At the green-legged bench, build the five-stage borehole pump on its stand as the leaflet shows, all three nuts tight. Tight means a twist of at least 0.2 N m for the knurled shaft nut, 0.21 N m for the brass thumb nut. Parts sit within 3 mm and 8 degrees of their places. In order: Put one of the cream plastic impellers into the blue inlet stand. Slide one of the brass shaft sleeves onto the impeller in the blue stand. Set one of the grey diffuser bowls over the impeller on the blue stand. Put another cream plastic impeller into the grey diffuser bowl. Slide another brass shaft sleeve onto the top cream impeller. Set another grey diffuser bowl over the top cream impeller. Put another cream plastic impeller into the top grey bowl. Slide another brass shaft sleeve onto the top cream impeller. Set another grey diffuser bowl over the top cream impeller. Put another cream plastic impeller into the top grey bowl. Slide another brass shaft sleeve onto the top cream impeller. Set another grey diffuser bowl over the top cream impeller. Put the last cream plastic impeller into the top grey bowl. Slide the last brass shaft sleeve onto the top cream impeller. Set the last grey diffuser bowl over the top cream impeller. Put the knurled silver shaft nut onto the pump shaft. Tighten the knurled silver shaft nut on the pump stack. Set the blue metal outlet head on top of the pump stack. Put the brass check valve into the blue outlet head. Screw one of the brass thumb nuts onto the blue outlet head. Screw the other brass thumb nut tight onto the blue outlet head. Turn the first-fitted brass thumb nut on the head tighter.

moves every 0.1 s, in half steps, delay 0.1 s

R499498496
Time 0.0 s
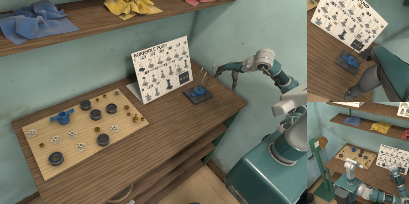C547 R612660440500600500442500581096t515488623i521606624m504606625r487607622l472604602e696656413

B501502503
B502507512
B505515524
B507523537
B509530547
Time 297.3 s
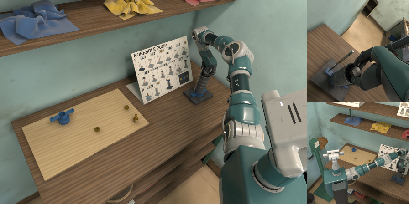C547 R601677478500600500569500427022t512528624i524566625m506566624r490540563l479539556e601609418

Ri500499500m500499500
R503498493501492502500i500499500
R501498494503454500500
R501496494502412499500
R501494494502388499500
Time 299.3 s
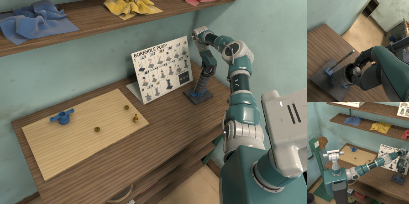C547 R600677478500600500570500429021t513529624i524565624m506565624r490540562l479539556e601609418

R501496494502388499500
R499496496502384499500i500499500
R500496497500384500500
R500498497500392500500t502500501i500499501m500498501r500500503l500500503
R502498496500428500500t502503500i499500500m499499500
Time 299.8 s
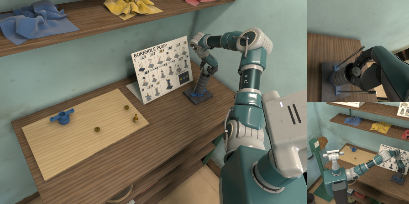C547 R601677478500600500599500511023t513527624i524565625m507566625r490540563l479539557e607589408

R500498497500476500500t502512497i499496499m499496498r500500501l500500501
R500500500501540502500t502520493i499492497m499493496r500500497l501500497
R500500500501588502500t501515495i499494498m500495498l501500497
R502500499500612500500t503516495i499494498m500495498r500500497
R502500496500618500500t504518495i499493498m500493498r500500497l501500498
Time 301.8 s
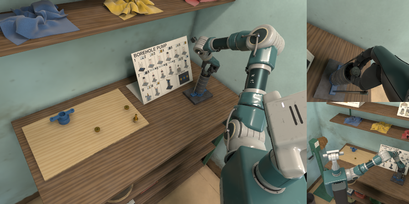C547 R601677478500600500595501532020t515529624i524564625m506564624r490540564l479539558e610586406

R503500498500618500500r500500497l501500498
R504500495501620502500m500492497l500500498
R504502495500612500500t504515495i499494498m500494498
R505502494498576501500t501505499i499498500m500498500r500500501l500500501
R505500494498536501500t500499500i500501500m499500500
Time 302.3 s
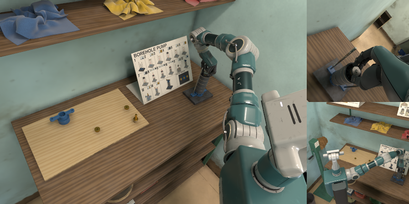C547 R600677478500600501579500439018t513531623i524564625m506565624r490540560l479539554e602605417

Rt500499500m500501500
hold
hold
R503500493
R503500493500494500500t501501500
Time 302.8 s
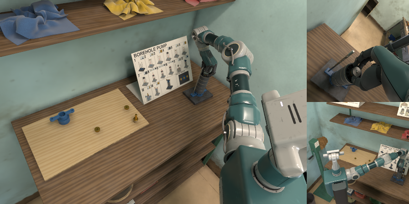C547 R601677478500600500569500427022t512528624i524565625m506566624r490540562l479539556e601609418

R501498494502454499500
R501498494502412499500t502502500
R500494493500388500500
R501494494500384500500t500503499
R500496497502384499500m500499500
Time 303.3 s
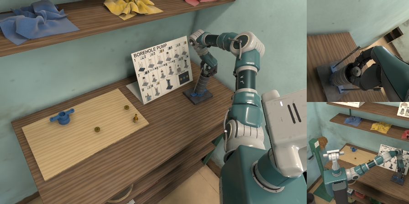C547 R601677478500600500598500480023t514528624i524565625m506566624r490540562l479539556e604597413

R500498497502392499500t501500500i499499501m500499501r500500504l500500504
R500498497500428500500t501499501i499502501m500497501
R502498499500476500500t501502500i499500500m499500500
R500500500501538502500t501512497i499495498m500497498r500501499l500500499
R500500500501586502500t502521493i499491497m500493496r500500497l501500497
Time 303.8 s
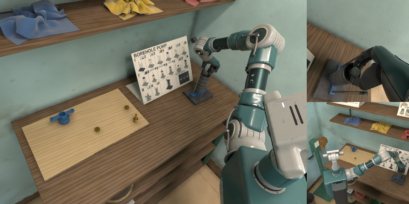C547 R601677478500600500593500538023t515527624i523566625m506565625r490540565l479539559e610584404

R500500500500612500500t502522493i499491497m500492497
R503500498500618500500t504521493i499490497m500492497r500500497l501501497
R502500496498620501500r500500497
R504500495500612503500t504515496i499492498m500493498r500500498l500500499
R505500494498574501500t501505499i499497499m500498499r500500501l500499501
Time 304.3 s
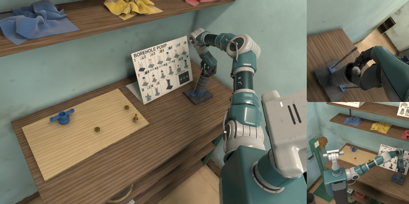C547 R600677478500600500584500445018t513531623i524564625m506564624r490540561l479540555e602600415

R505500494500526500500t500499500i500501500m500501500
R501500494502464499500r500500502
R501498494503416500500i500501500e520438476
R501496494500390500500
R502496496500384500500
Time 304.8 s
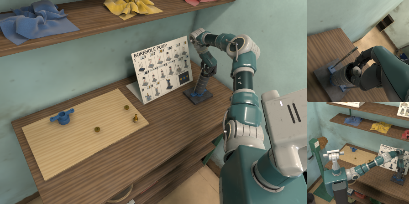C547 R600678478500600500592500460023t514528624i524566625m506566624r491540563l479539556e602601415

R502496499502384499500
R500496497502392499500t501499501i500500501m500499501r499500503l500500503
R502496496502428499500i500498501m500502501
R500498497500476500500i500497501
R500500500500538500500t501510498i500497499m500497499
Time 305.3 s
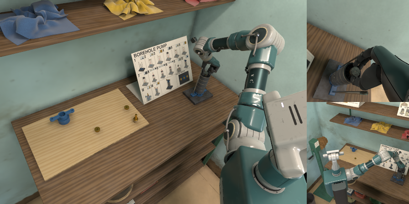C547 R601677478500600500591500541024t514526625i524565626m506566625r490540565l479539559e611584404

R500502500500588500500t502518495i499494497m500492497r500501498l500500498
R499502498501612502500t503519494i499494497m499491497r500500497l501500497
R502500496501618502500t504518495i499493498
R504500495500618503500t505520494i498491498m499491497r500500497l501501497
R504500495498612501500t503515496i499492498m500493498
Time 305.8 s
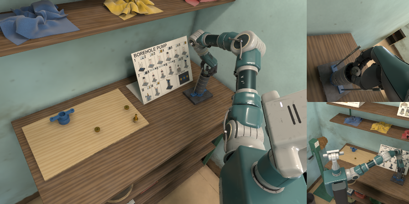C547 R600677478500600501593500464019t513530624i524564625m506564624r490540563l479539557e604595413

R504500495498576501500t501505498i500497499m500498499r500501500l500500501
R505500494500528500500t499499500i500501500m500501500r500500502
R503500493500464500500t500499500i500502500m500502500
R501498494500414500500
R501496494502388499500
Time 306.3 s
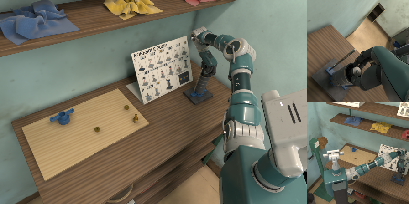C547 R601678478500600500582500442023t513528624i524565625m506566624r490540563l479539557e601605417

R501496494502384499500i500499500
R500496497502384499500m500499500e540436459
R502498499500392500500t502501500m501499501r500500503l500500503
R500498497500428500500t502504499m501500500l500500502
R500498497500476500500t503513497i499495499m500496499r500501500l501500500
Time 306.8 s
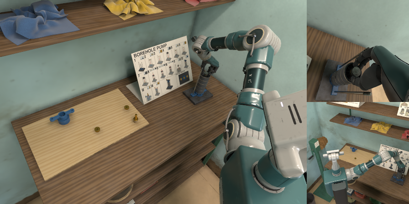C547 R601678478500600500593500536023t514527624i524565625m506566625r490540565l479539559e609586406

R500498500502538499500t502521494i498492498m499492497r500500497l501500497
R502500499500588500500
R502500499501612502500t502521493i499491497m500493497r500500497l501500497
R503500498501618502500i499490497r500500497
R504500495500620500500t504520493l500501498
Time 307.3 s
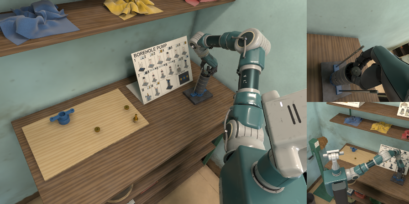C547 R600677478500600501599500484018t513531624i524564625m506564624r490540562l479539556e605592410

R505500494498612501500t504515496i499493498m500494498
R505500494498576501500t501505499i499498499m500498499r500500501l500500501
R504500492498534501500t500499500i500501500m499500500
R504500492500510500500t501499500i500502500m500501500
Rt501499500m500501500
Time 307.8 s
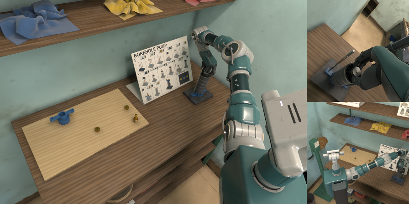C547 R601677478500600500569500428021t512529624i524565625m506565624r490540562l479539555e601609418

hold
hold
R501498494501454502500t501502499
R499498496501408502500
R500492493502386499500t501502499
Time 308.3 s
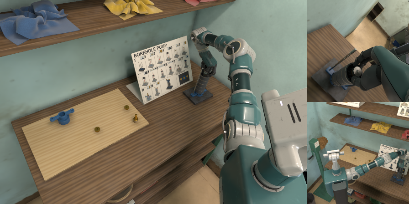C547 R601678479500600500582500443023t513528624i524566625m506566625r490540562l479539556e601606417

R501494494502384499500m500499500
R502496499502384499500
R502498499502392499500t502498501i500499501m500499501r500500504l500500504
R502498496500428500500i500497501m500501501
R502498496500476500500i500501500m500501500
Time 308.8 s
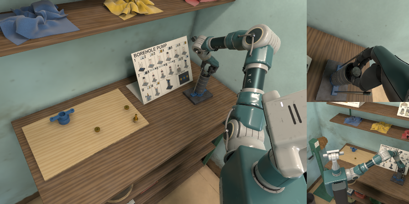C547 R601678478500600500593500536024t514527624i524566625m506566625r490540564l479539558e609585406

R500500500500538500500t501510498i499496498m500495498r500501500l501500500
R500502500500588500500t501517495i499493497m500491497r500500497l500500497
R499502498500612500500t502519495i499493498l501500497
R500500497500618500500t504519495i499492498m500493498r500500497
R502500496501620502500t506520494i498491498m500491497r500500497l501501498
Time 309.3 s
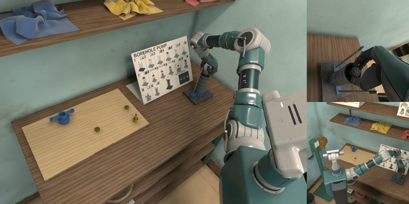C547 R601677478500600500599500484019t512530624i524564625m506564625r490540563l479539557e605591410

R504502495500612503500t504515496i499492498m500493497r500500498l500500498
R504502495498576501500t502505499i499497499m500497499r500500501l500499500
R504502495498528501500t500499500i500501500m500501500l500499501
R502500496500470500500t501498500i500502500
R502500496502426499500
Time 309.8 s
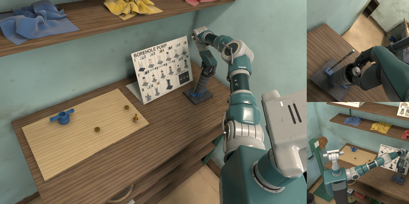C547 R601678478500600500572500430021t511528624i524565625m506565625r491540562l479539556e600608418

R501498494502404499500t501500500
R501496494500404500500t503500500i500499500m500501500r499500504l500500503
R501496494500436500500t503505500i499500500m500499500r499500503
R500498497500480500500t503513497i499496499m500495498r500501500l500501501
R502500499500534500500t503521494i498492498m500491497r500500497l501500497
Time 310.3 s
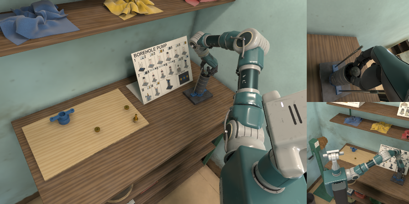C547 R601678478500600500600500491023t514528624i524566625m506565625r490540565l479539559e604592411

R502500499500576500500t502522492i499490497m499491496r500500497l501500497
R503500498501598502500t504521493i499490497m499490496r500500497l501500498
R504500495501598502500t504516495i499493498m500492497l500500499
R505498494500568500500t503504499i499498499m501497499r500500501l500500501
R505498494500532500500t502498500i499501500m501501500
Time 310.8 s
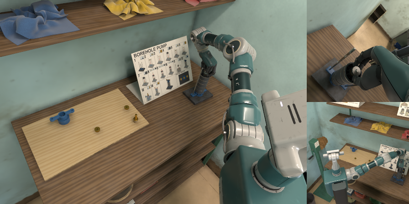C547 R600678478500600500574500432018t511531623i524564625m506564624r490540561l479539556e601605417

Ri500502500m500501500
Rt502499500m500501500
Ri500501500
Rt501501500i500499500
R501500494500494500500
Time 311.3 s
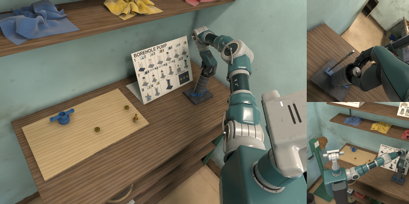C547 R601678478500600500569500427024t512527624i524566625m507566625r490540563l479539557e600608418

R501500494500454500500t501502500
R500498497500410500500t501502500
R499496496500386500500t501502500e526422464
R501496494502390499500
R501498494500428500500t500502500m500499500
